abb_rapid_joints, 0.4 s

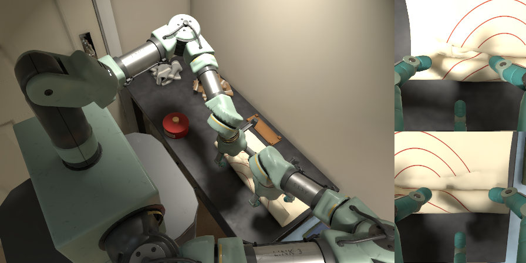R joints 98 35 -116 127 -141 83 14, 448 -146 910, 29 0 -96, -47 -87 -15, 85, tips 0 -51 146, 44 25 146, -43 25 147. L joints 95 15 -111 118 -139 90 22, 444 21 910, 30 0 -96, 49 -86 15, 86, tips 0 51 147, 44 -25 147, -44 -26 147. Torso joints 390. Base. Camera 36 -342 1732, 34 50 -80, 84 -55 2
T_ROB_R: MoveAbsJ [97.6,35.2,-116.2,127.2,-140.8,83.3,14.0], vmax, fine, tool0;
T_ROB_R: g_MoveTo 84.7;
T_ROB_R: Set_thumb [0.0,-50.5,146.4];
T_ROB_R: Set_index [43.6,25.1,146.4];
T_ROB_R: Set_middle [-43.5,25.1,146.6];
T_ROB_L: MoveAbsJ [94.5,14.9,-110.6,118.0,-139.5,90.0,22.3], vmax, fine, tool0;
T_ROB_L: g_MoveTo 85.6;
T_ROB_L: Set_thumb [0.0,50.9,146.9];
T_ROB_L: Set_index [43.9,-25.1,146.8];
T_ROB_L: Set_middle [-44.0,-25.5,146.6];
Set_torso [389.7];
Set_base [0.0,0.0,0.0];

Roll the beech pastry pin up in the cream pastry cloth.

T_ROB_R: MoveAbsJ [96.4,34.9,-116.4,125.2,-140.6,82.1,13.1], vmax, fine, tool0;
T_ROB_R: g_MoveTo 85.0;
T_ROB_R: Set_thumb [0.0,-50.1,146.4];
T_ROB_R: Set_index [43.9,24.8,146.4];
T_ROB_R: Set_middle [-43.9,24.8,146.7];
T_ROB_L: MoveAbsJ [93.4,15.0,-111.0,116.1,-139.4,88.9,21.2], vmax, fine, tool0;
T_ROB_L: g_MoveTo 85.8;
T_ROB_L: Set_thumb [0.0,51.2,147.0];
T_ROB_L: Set_index [44.3,-25.2,146.8];
T_ROB_L: Set_middle [-44.4,-25.6,146.6];
